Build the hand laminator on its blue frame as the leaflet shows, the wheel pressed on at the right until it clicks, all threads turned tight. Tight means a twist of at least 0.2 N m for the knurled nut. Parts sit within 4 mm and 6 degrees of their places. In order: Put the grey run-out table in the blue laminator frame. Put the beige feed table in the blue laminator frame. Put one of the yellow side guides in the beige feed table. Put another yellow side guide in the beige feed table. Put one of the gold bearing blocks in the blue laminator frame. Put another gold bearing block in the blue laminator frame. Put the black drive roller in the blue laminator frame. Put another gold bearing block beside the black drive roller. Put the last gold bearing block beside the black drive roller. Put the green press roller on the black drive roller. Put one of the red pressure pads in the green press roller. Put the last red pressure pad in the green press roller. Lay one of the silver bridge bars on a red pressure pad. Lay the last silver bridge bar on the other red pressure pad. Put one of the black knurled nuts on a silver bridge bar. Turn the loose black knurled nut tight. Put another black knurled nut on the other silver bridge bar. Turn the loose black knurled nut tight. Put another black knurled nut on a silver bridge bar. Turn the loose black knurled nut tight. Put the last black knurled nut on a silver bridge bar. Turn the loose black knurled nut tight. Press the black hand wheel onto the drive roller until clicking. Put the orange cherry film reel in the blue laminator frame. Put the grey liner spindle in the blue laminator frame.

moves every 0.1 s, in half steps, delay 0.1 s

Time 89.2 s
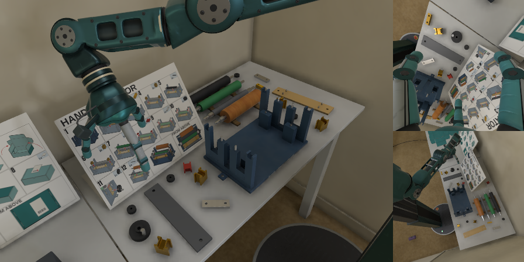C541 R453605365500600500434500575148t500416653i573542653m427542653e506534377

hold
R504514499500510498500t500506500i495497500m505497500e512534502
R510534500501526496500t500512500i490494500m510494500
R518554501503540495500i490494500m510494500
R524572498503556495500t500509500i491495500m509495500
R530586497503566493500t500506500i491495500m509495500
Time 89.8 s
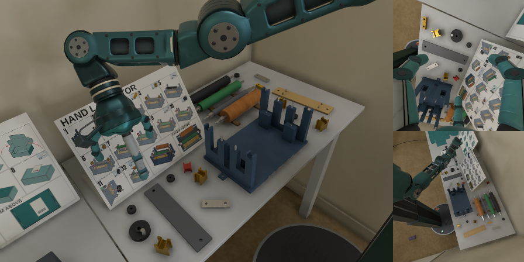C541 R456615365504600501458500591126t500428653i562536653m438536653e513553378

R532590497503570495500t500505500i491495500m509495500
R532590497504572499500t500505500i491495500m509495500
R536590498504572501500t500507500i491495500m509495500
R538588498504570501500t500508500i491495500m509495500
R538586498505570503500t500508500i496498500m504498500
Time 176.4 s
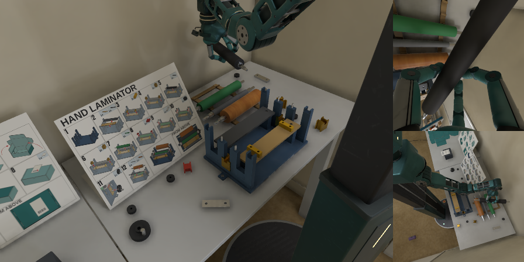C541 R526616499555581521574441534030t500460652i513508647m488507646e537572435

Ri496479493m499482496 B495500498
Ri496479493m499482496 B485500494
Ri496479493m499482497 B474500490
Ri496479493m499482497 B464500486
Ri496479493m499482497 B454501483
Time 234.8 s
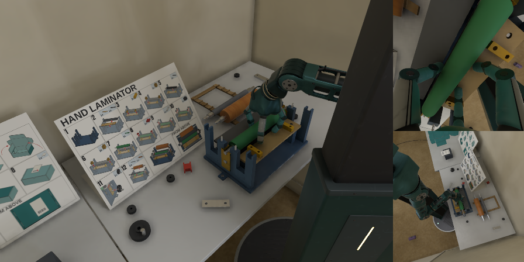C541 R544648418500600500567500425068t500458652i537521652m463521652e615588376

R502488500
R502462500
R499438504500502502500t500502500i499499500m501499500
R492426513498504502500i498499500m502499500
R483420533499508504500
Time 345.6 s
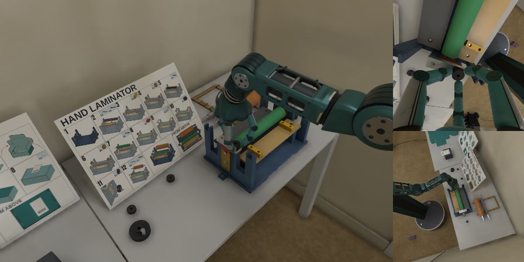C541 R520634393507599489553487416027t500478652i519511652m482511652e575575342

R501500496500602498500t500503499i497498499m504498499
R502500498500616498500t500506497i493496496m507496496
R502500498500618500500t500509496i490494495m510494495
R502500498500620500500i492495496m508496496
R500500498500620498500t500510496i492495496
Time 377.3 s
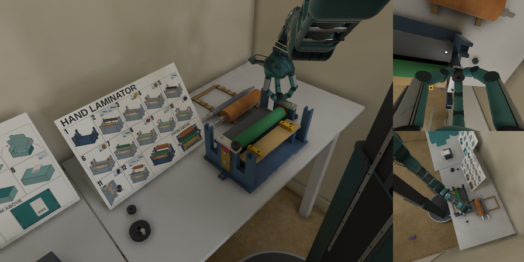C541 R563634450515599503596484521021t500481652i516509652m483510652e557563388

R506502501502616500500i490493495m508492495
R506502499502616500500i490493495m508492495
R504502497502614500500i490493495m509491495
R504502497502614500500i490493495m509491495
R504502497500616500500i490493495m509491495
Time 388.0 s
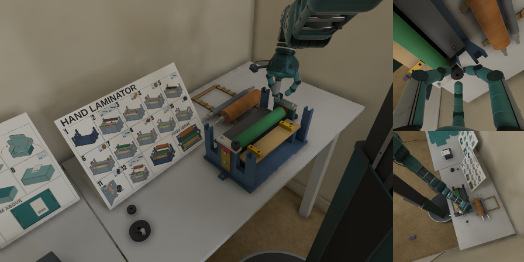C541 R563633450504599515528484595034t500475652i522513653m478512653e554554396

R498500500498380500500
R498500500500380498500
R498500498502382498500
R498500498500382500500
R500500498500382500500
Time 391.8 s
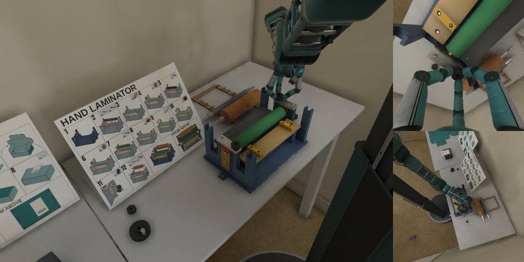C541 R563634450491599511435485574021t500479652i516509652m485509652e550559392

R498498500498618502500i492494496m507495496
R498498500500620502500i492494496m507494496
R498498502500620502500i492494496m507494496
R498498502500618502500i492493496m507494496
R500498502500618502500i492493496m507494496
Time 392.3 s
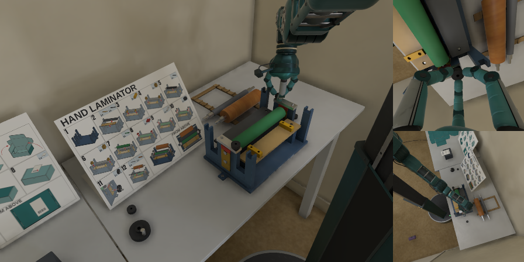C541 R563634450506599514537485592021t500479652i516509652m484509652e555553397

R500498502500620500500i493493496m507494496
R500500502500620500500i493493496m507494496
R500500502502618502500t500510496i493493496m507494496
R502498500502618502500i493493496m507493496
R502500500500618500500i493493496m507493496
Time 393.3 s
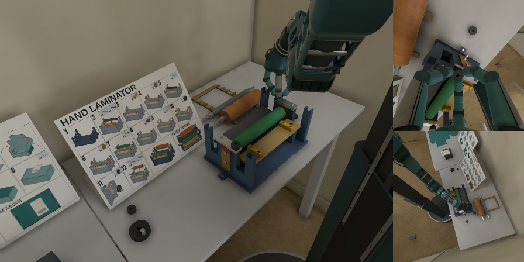C541 R563634449507599487551485415021t500479652i516509652m485509652e554572377

R500500502500610500500i493492496m506493497
R498500502502570498500i493492496m506493497
Ri493492496m507493496
Ri493492496m507493496
Ri493492495m507493496
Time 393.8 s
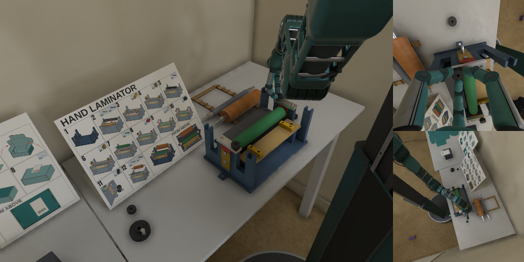C541 R563634450501599486500486401021t500480652i516509652m484509652e551574375

Rt500507497i494494497m505495497
R500498500498496500500t500502499i498498499m502498499
R500496500498490500500t500499500i501500500m499500500
R500498500498478500500t500499500m499501500
R500498498500462500500t500498500i502501500m498501500
R499500496500430500500t500497500i502501500m498501500
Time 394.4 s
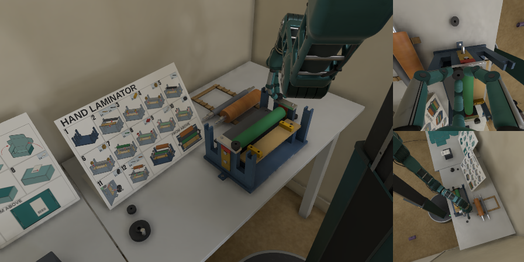C541 R563633450503599485517485403025t500478652i518510652m483510652e552573376

R501500494498400500500t500497500i503502500m497502500
R501500496498384500500
R500500500500382502500
R500500502500382502500
R500500502500380500500i501501500m499501500
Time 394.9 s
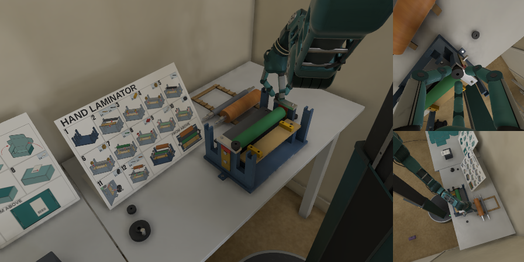C541 R563633449515599495592484464031t500475652i521512652m480512652e556568382

R500500502500380500500
R500498500498382500500m499501500
R500498500498382500500
R500500502500382500500
R500500502500382500500
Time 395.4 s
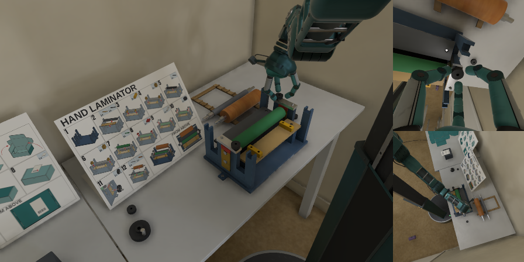C541 R564633450512599511573484566033t500475652i522512652m479512652e556558392

R498498500498380500500
R498498500498380500500
R498498500500382500500
R498500498500382500500
R498500498500382498500
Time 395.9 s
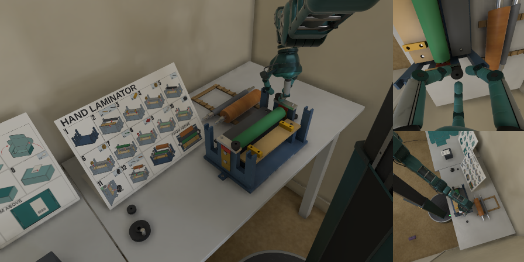C541 R563633450495599515474484595033t500475652i522512652m478512652e552556395

R498500500500380498500
R498500500500380500500
R498500498500382500500
R500500498502382500500
R500502498502382500500
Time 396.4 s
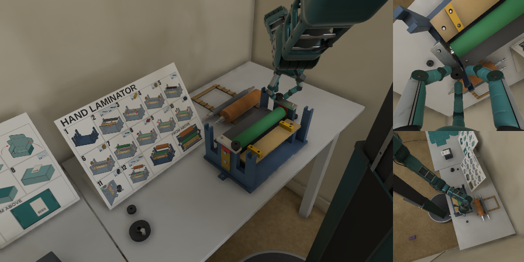C541 R562633450484599503403484519033t500475652i522512652m478512652e548566386

R500500498500382498500
R500500498500380498500
R500500500502382500500
R502502500502382502500
R502502502500390500500
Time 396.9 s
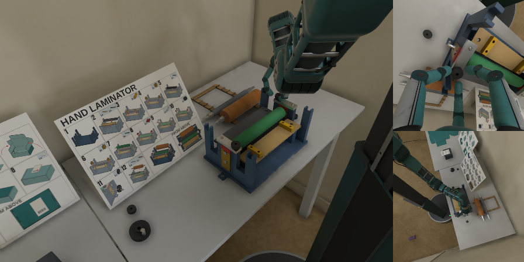C541 R563633449491599487440484422033t500475652i522512652m478512652e549573377

R503500504502430500500
hold
hold
hold
R502500498500504500500t500505500i496498500m504498500
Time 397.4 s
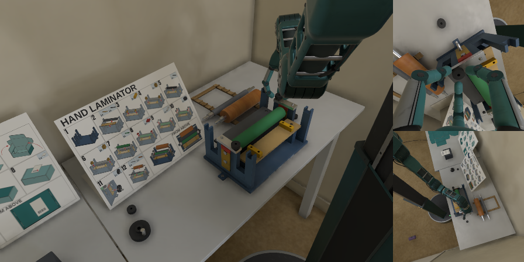C541 R563633450495599486467485407033t500475652i522512652m478512652e550573376

R502500498500510500500
R502500498500522500500i496498500m504498500
R500500498498536500500t500501500i499499500m501499500
R497500496498570500500t500504498i496497498m504498498
R497500494498602500500t500507497i492495496m508495496
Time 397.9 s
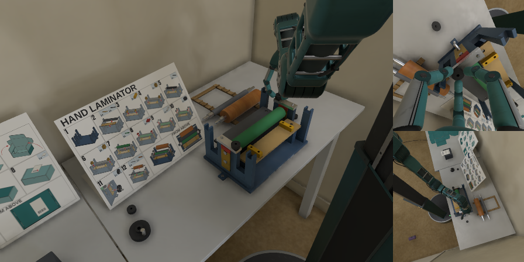C541 R563633450490599488439484422025t500478653i518510652m482510652e549573377

R497502494500616500500t500509496i490494495m510494495
R497500496500618498500i492495496m507496496
R497500496498618498500t500510496m506496497
R498500498498620500500
R498502498498620500500i495497498m504497499
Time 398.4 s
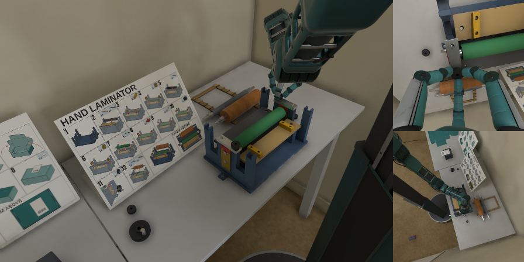C541 R563633450485599503403484518019t500478652i514508651m486508650e548566386

R498502498498618500500t500507497i499499499m500499500
R498502498498618500500
R498502500498620500500
R498502500498620502500i498498499m500498500
R498500500500618502500i498497499m500498500
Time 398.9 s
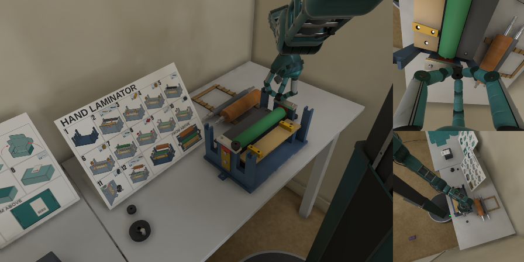C541 R563633450496599515473484595020t500479652i515509650m486508650e552556395

R498500500500618500500i499497500m500498501
R500500502500620500500i499497500m500498500
R500502502500620502500i499497500m501497500
R500502502500618502500i499497499m501497499
R502502500500618502500i499497499m501497499
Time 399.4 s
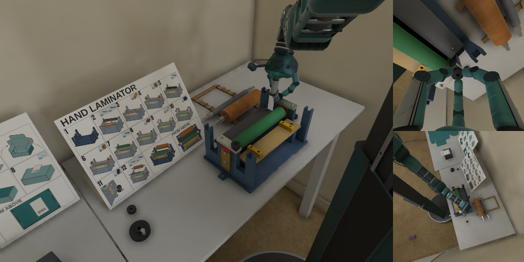C541 R563633450512599510573484567020t500479652i515509651m486508650e556557393

R502502500502620502500i499497499m501497499
R502502500502620500500i499497500m500497500
R502502500502620500500i499497499m500497500
R502502500502620500500i499497499m500498500
R504502497502620500500i498496499m500498500
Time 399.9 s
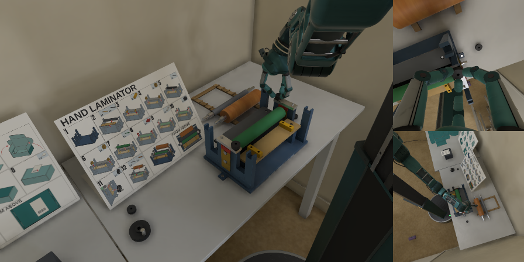C541 R563633449515599494592484465020t500479652i515509651m486508650e556568383

R504502497502620500500t500507497i498496499m500498500
R502502498502620500500i498496499m499498500
R502502500502620498500i499496499m499498500
R502502500502610498500i499496499m499498500
R502502500502570498500i499496499m499498500
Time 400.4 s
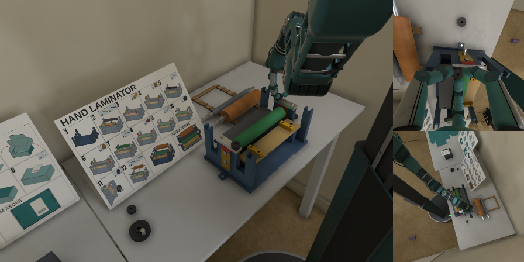C541 R563633450501599484512484402020t500479652i515509651m486508650e552573376

R500502500i499496499m499498500
Ri499496499m499498500
Ri498496499m499498500
Rt500505498i499497499m500498500
R502502498502496498500t500502500i499499500m500499500
R502500498502490498500t500499500i501500500
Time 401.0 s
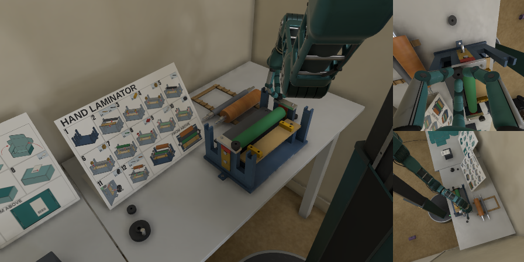C541 R563633450500599485501485401020t500480652i516509651m486508650e551573376

R502500498500478498500t500499500i501501500m499501500
R502500498500462500500t500498499i502501500m498501500
R501500496500432500500t500498499i503502500m497502500
R501500496500402500500
R502500498500388500500t500499500
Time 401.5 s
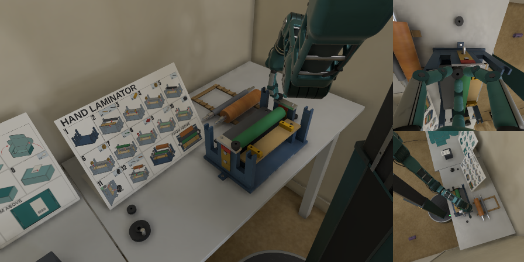C541 R563633449506599486540484410026t500476652i518510651m484509650e553572377

R502500502500384500500
R502498502500384500500
R500498502500384502500
R500500502500384502500i501501500m497502501
R500500502500384502500i502501501m496502502
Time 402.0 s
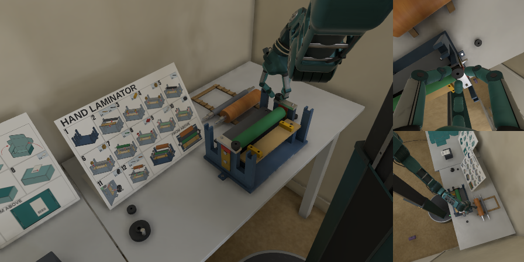C541 R563633449515599499599485493028t500475652i519511651m483510650e557565386

R500498502500384500500
R500498502500386500500i502501501
R498500500498386500500m498501501
R498500500498384500500
R498498498498384500500
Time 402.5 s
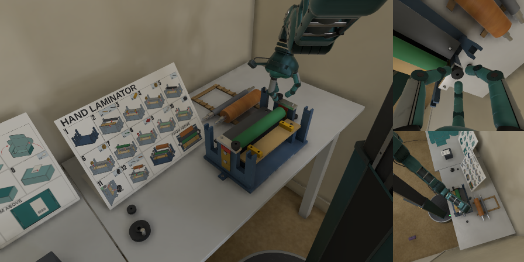C541 R563633450508599513553485583033t500475652i522512652m479512652e556554396

R499500496498392500500t500499501
R499500496500432500500
R499500496500476500500
R500500498
hold
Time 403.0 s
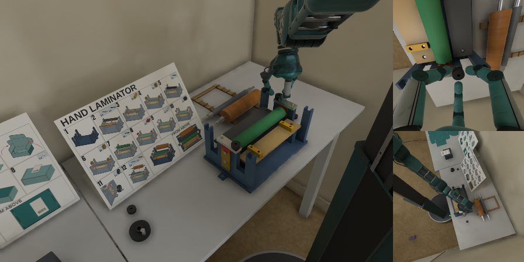C541 R563633449498599514494486599034t500474653i522513652m478513653e553554396

Rt500504500i498499500m503498500
R498500502500504500500t500506500i496498500m505497500
R498500502500510500500t500506500
R498500502500522500500t500504500i496498500m504498500
R500500502500536500500t500503498i497498498m504498498
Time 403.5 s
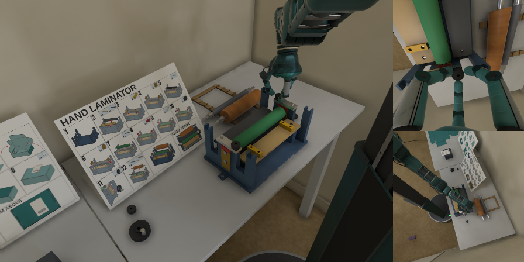C541 R563633449500599514499486599025t500479653i519511652m482510653e554553397

R501500504500568500500t500506497i495497497m506496496
R499500504502600500500t500505497i497498498m505497497
R499500504502614500500t500506498i497498499
R500500502500614500500t500507497i497498499
R500500502500616502500t500508497i496497498m505497498
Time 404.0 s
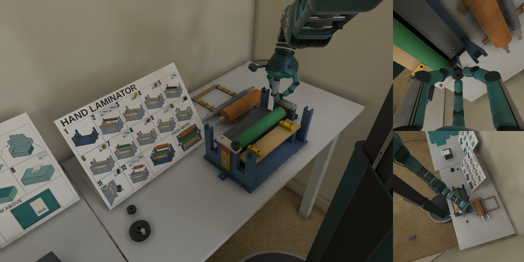C541 R563633450511599510570485570021t500479653i516509651m484509651e557557393

R500500502502616502500t500509497i495496498m505496498
R502500502502616500500t500509496i494496497m506496497
R502500502500616500500t500510496i494495497m507495497
R502500500500616500500i495496497m506496497
R502502500502616500500t500508496i497497498m503497498
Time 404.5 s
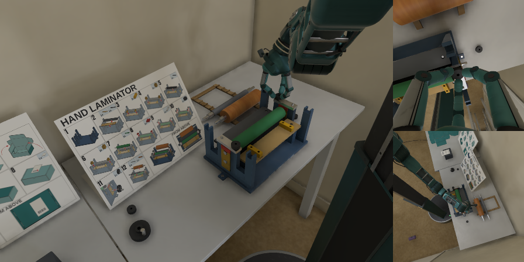C541 R563633450514599495595485472018t500480652i514508650m486508651e556568382

R502504500502616500500t500505498i499499500
R504504497500616500500t500506497i497499499
R502504498500616498500t500507497i496498498m504498498
R502504500500608498500t500508497i495497498m505497498
R500504500502566498500t500509496i494496497m506497497
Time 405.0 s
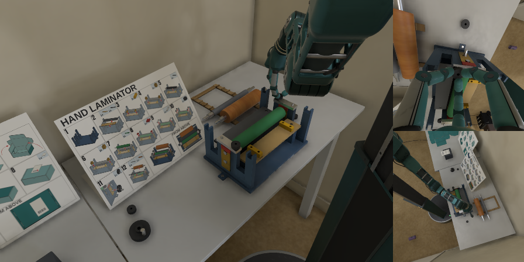C541 R563633450503599486520485403016t500481652i514508650m487507650e552573376

R500504500502524498500
hold
R500506500498500498500
hold
hold
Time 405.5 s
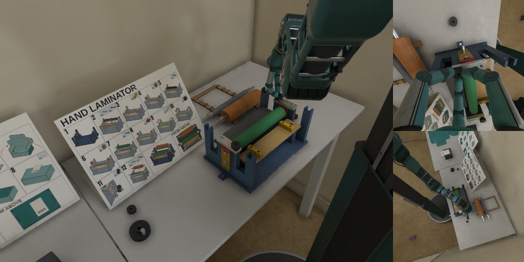C541 R563633450500599486500486401016t500482651i514508650m487508650e551573376

R500504498500496498500t500507497
R500504498500490498500t500503499i497498499m503498499
R500504498498478500500t500497500i503502501m496502501
R499504496498462500500t500493501i507504502m491505503
R501506494500430500500t500493501i508505502m490506503
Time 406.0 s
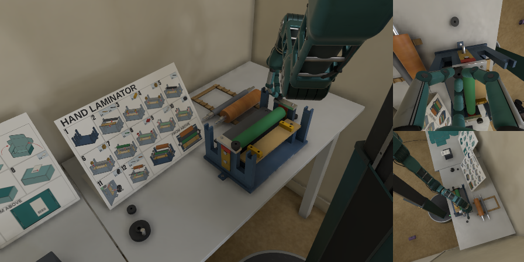C541 R563633450501599486511486402018t500481652i515508650m486508650e552573376

R503508493504400501500t500494501i509505503m493504502
R503504495507386505500t500498500i505503501
R504502497507384509500i501501500
R502504500506384513500
R500504502506392515500
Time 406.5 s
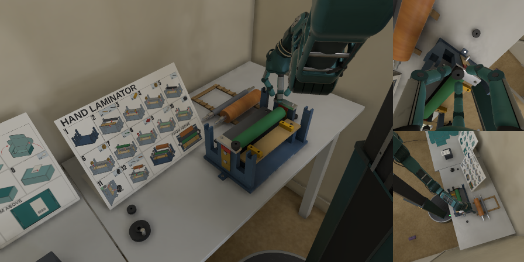C541 R563634449507600496587493451035t500475652i523513652m478513653e558569381

R498500502504432512500
R498500500501474506500
hold
hold
Rt500502500i498499500m503498500
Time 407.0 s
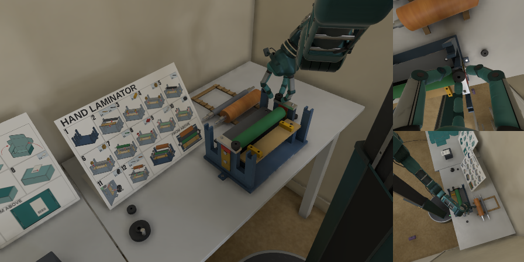C541 R563635450500600500600500490035t500475652i523513652m478513653e561564386

Rt500508500i493496500m508496500
Rt500511500i490494500m510494500
Rt500504500i497498500m502499499
R500498500t500508495i488493493m513492492
Rt500520487i473485480m528484479
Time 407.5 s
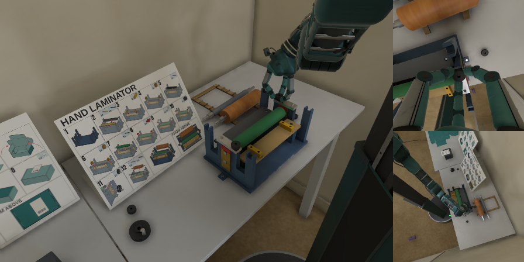C541 R563634450500600500600500490024t500481653i518510653m482510653e561564386

Rt500524485i470483477m532482476
Rt500522487m530483478
Rt500524485i468481475m533481474
Rt500527483i465480471m536479470
Rt500528482i463479469m538478468
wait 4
R502494502
R502492502
hold
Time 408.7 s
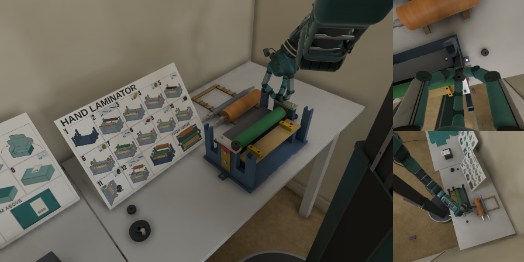C541 R563635449500600500600500490019t500483651i517510651m484509651e561564386

hold
R502494502500516500500
R502494502500534500500
R502492502502552500500
R502494500502566500500
R504494499500572500500
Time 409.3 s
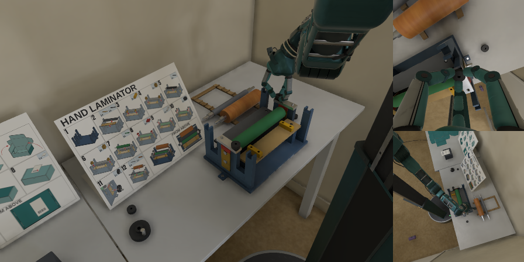C541 R563635450501600500593499463020t500483651i517510651m484509651e559570379

R504494499500574500500
R504494499502574500500
R504494497502574500500
R502494498502572500500
R502494498500572500500
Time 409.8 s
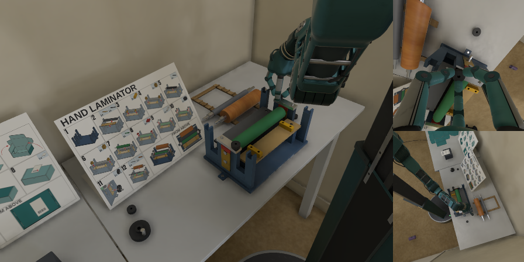C541 R563635450500600499550499414019t500482651i516509651m485509651e554576370

R500494500500574498500
R500494500502568498500
R500494500502544500500
hold
hold
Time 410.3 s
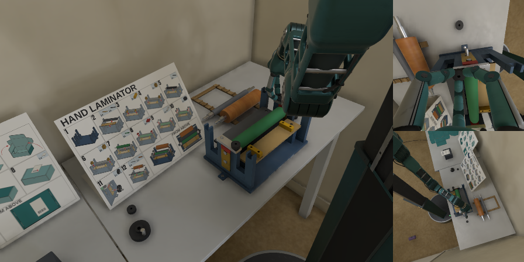C541 R563635450500600499502499400019t500483651i516509651m485509651e551578367

hold
Rt500515492i479488487m521488487
Rt500499500i499500500m501500500
Ri501500500m499500500
Rt500499500i501501500m499500500
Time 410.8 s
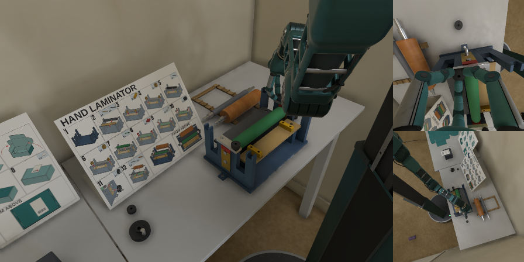C541 R563634450500600500501500400023t500481651i518510652m483510653e551578368

Rt500498500i501501499m500500499
Rt500497500i501501499m499500499
Rt500494500i504503500m495503499
Rt500495501m494504500
Rt500496501i504502501m495503500
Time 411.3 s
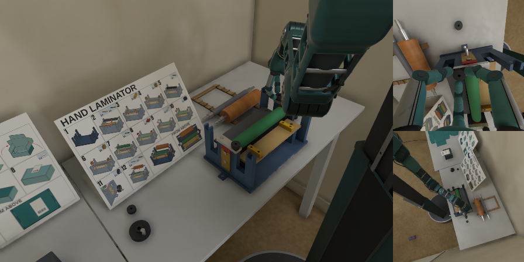C541 R563634450500600500501500400033t500476651i521512652m478512652e550578368

Rt500497501m498501501
R495488495500498500500
R486464490500496500500
R461458474498488498500
R428472453496476499500
